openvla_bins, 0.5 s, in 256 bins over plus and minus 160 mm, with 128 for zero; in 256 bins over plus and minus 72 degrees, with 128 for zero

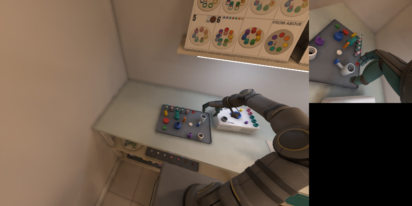R 334 60 695, -1 67 74, -80 -45 40, 47, tips 13 10 105, 20 69 105, 6 69 106. Base. Head 17 49. Camera 662, 0 -66 -75

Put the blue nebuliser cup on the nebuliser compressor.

123 136 140 128 128 128 148 128 128 128 128 128 128 128 128 128 128 128 128 128 128
